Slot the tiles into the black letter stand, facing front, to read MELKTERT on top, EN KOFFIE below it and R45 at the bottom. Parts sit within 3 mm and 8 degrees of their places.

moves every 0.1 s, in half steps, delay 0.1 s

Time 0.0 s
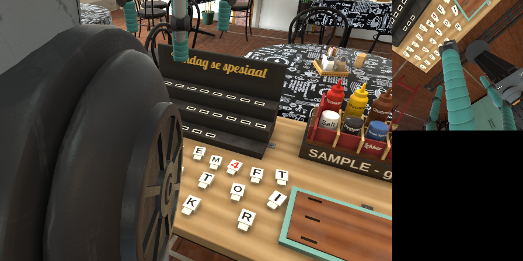C536 R497529340501600501590500457128e487449282

hold
B500504500
B500514500
B500527500
B500539500
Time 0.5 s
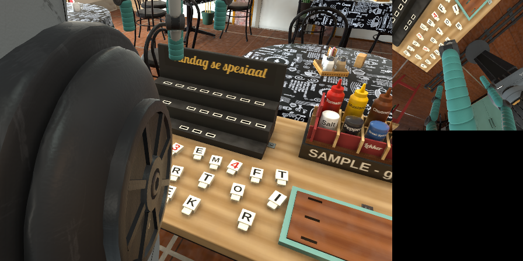C536 R493529342500600501590500457128e482449285

B500549500
B499557500
B499561500
B500562500
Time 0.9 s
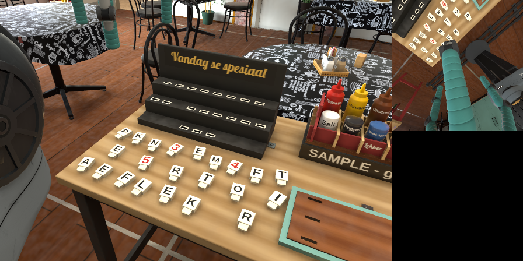C536 R470529352500600501590500457128e460449295

B500560500
B500555500
B500547500
B500536500
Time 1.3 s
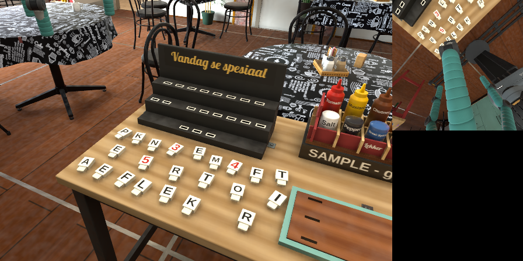C536 R448529363501600500590499457128e438449305

B500523500
B500511500
hold
hold
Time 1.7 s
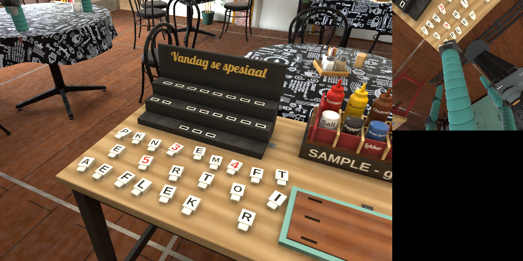C536 R442529366501600500590499457128e432449308

hold
hold
hold
hold
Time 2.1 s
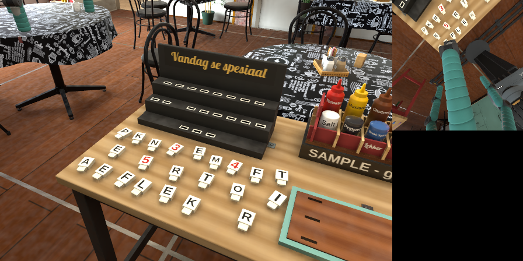C536 R442529365501600501590500457128e432449308

hold
R510508502500494502500
R519520505498484502500
R539540511497470504500
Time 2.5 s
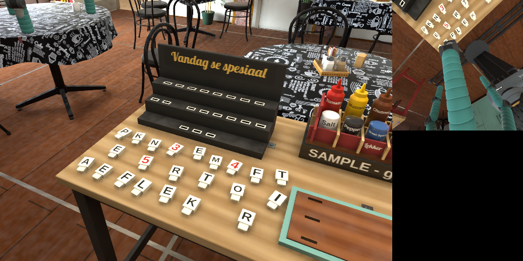C536 R444531366500600500593500462128e434449309

R556558514495460507500
R576574518494456509500
R589588524494452509500
R591592524497452508500
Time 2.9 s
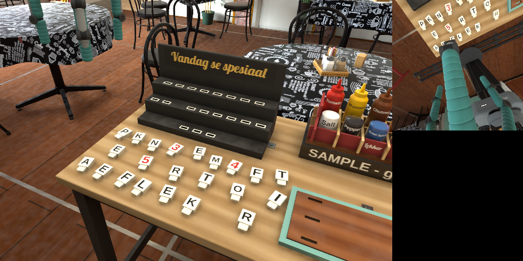C536 R460546370495600494600505495128e446453322

R587588524497452508500
R578578520497452508500
R566566518497454506500
R552552515499460506500
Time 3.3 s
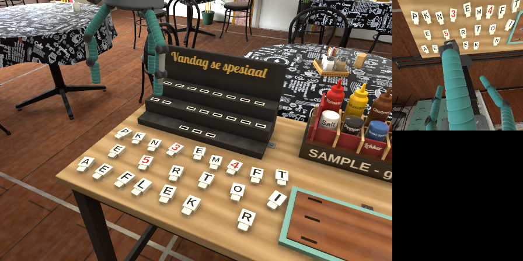C536 R477564374492599487595511531128e462463336

R538542513499466504500
R525528509500478502500
R513518506500488500500
R504510503502494500500
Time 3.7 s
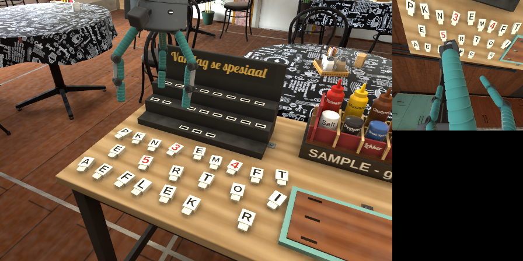C536 R483571376492598484587515547128e467469342

hold
hold
hold
hold
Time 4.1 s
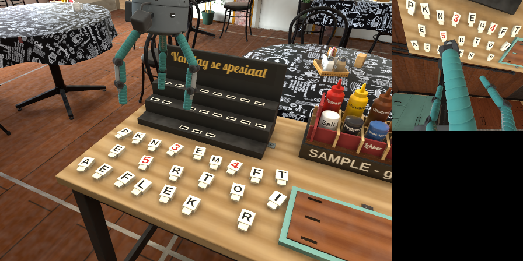C536 R483571376492599485586514548128e467469342

R500504500
R500512500e498514502
R500526500e498528502
R500538502e500538502
R500546500e502542502
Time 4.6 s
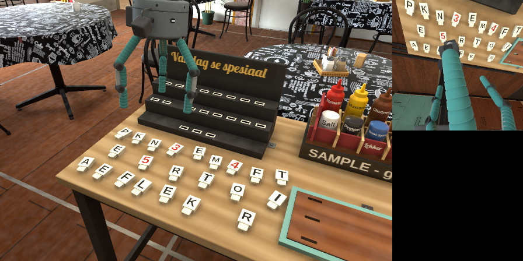C536 R483576376492599485586514548128e467475342

R500550500e502546502
R500548500e500546502
R500544500e500544502
R500542500e500542500
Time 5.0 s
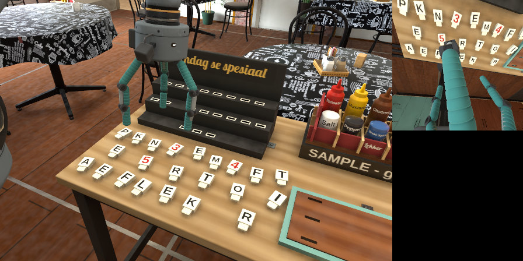C536 R483586376492598485586514548128e467484342

R500542500e500542500
R502540500e500540500
R500538500e500540500
R500540500e500542500
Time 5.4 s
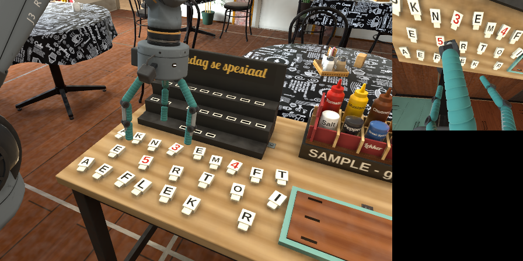C536 R483595376492599485586514548128e467494342

R500542500e500542500
R500540500e500540500
R500538500e500540500
R500532500e500538498
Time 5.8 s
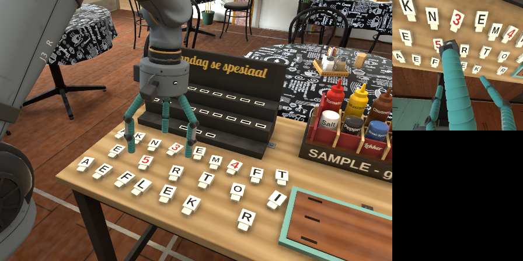C536 R483604376492599485586514548128e467503342

R500522500e499528496
hold
hold
hold
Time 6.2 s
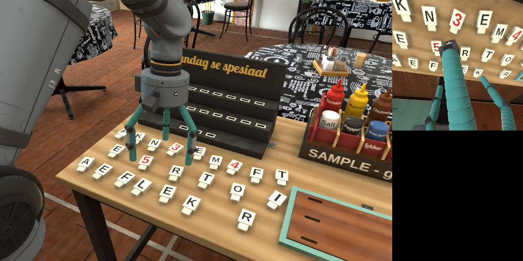C536 R483608376492599485586514548128e467506342

hold
hold
R504494501500508498460
R512490502501520496460
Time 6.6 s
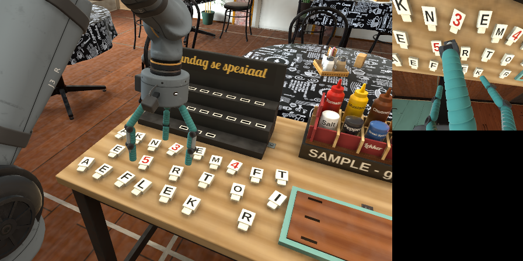C536 R483608376493599485588514546128e467506342

R529488507501534496460
R544490514503544494460
R563496521503552494460
R574500528503554492460
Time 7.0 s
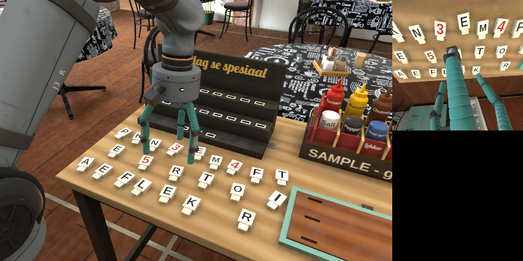C536 R493605379492599489598509516098e472508341

R578508530503554492460
R574512528505554493460
R565516524505554493461
R555520522506554491500
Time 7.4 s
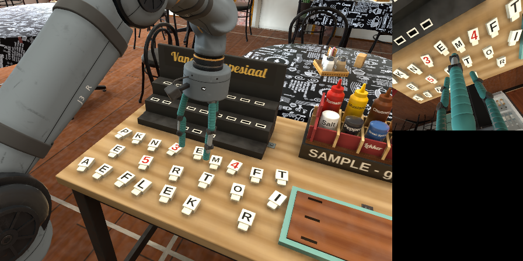C536 R509608384494600494597505475061e482516343

R541526520504554491500
R529528517503552492500
R516530511503546492500
R507526505503540492500
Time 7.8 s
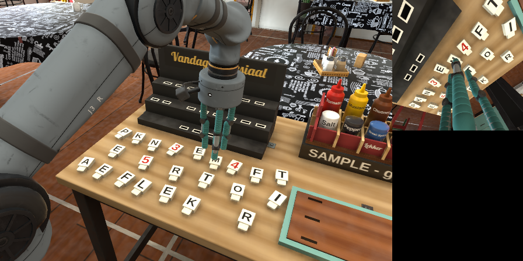C536 R516614388498600498580501440041e484521345

R502518502503528494500
R500512502503516496500
R500508500502508498500
hold
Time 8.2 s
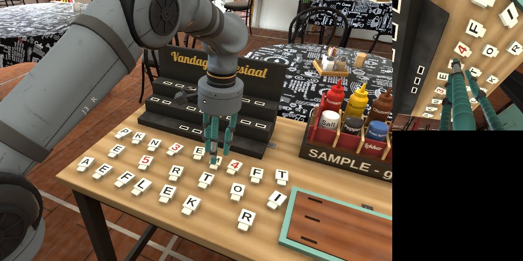C536 R516617388500600500570500428041e483521345

R500502500
hold
hold
hold
R499514494
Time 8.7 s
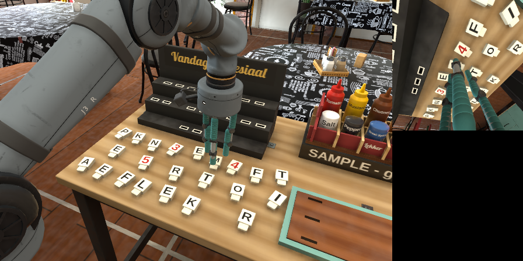C536 R516617388500600500570500428041e483521345

R498528487
R497530491
R498524498
R498516500
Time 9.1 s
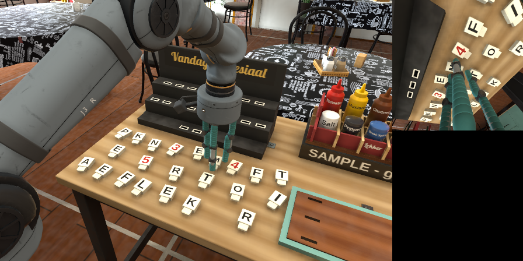C536 R516622387500600500570500428041e483523346

R500508500500500500495
R500504500
hold
R500500500
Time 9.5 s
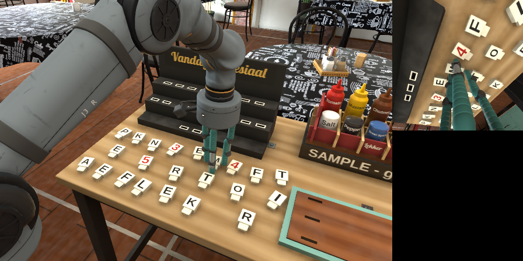C536 R516624387500600500570500428037e483523346

R500498500500500500490
R500490498
R499478492500502500500
R500474467500504500500
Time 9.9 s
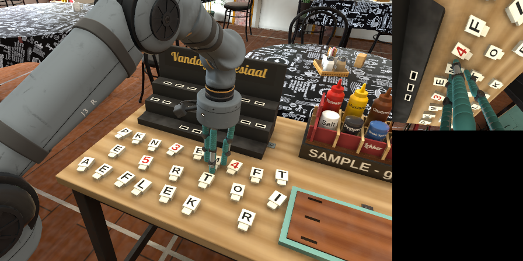C536 R516622386500600500570500428035e483521345

R501476439498508500500
R502482409498512500500
R501492391498514502500
R500500388498514502500
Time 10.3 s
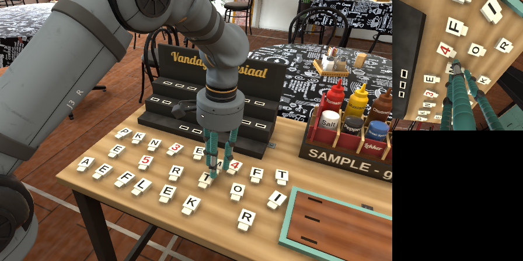C536 R516618371501600500565500424035e481510334

R500506400498512502500
R500516423498510500500
R500524445498506500500
R499524469
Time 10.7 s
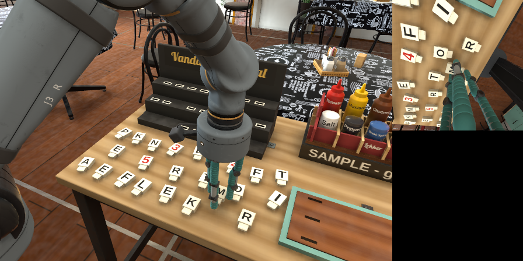C536 R515620351500600501558500418035e482505326

R500520490498502500510
R500512498498502500509
R500504500500500500500
hold
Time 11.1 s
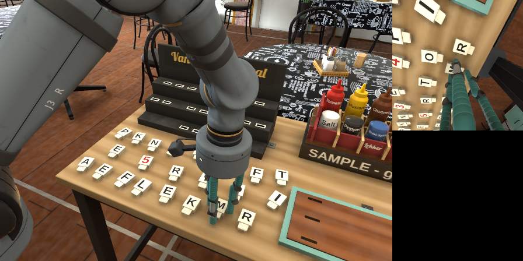C536 R515624348500600500557500418044e483506326

hold
R500498502493500503500
R502496502487500506500
R503496507480500511500
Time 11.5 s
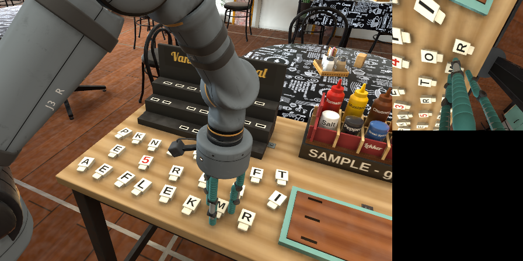C536 R515623349499600497557498418044e484507328

R504494509473500513500
R506494511469500513500
R506496513469500513500
R506498513471500513500
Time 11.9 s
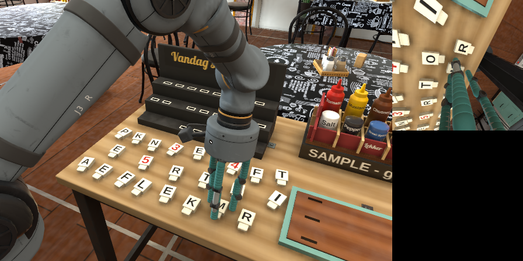C536 R516622351489597477558487419044e491518337

R506500513471500513500
R504500511474500512500
R503502509478500510500
R501502504484498507500
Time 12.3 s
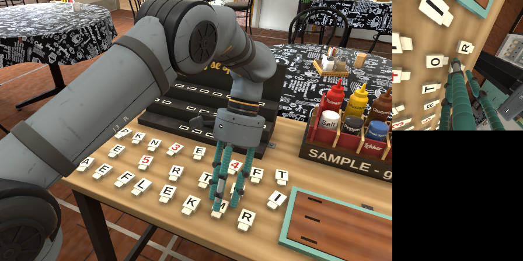C536 R518621353480588457559476423044e497535345

R500502502491500506500
R500502502495500503500
hold
hold
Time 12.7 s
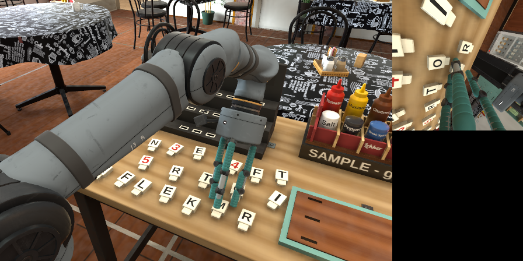C536 R518622354478585452560473425044e499542346

hold
hold
R502502502500502500491
hold
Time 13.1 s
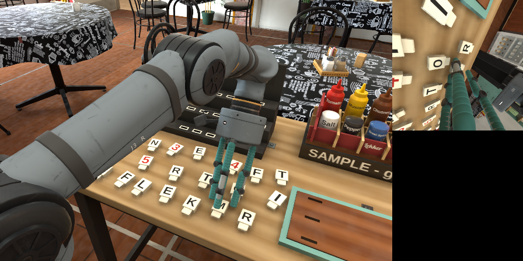C536 R518622354477585452560473425043e499543346

hold
hold
R500498500502500500490
R499490504504500499500
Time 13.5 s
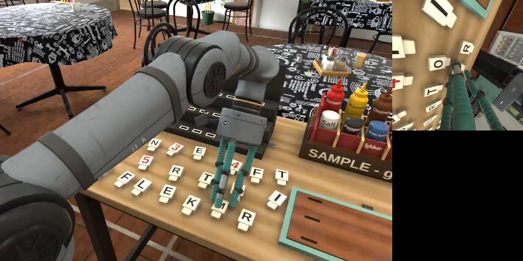C536 R518622354477585452560474424036e499543346

R495476507507500497500
R484460523516500493500
R472448542527500487500
R456440565536500482500
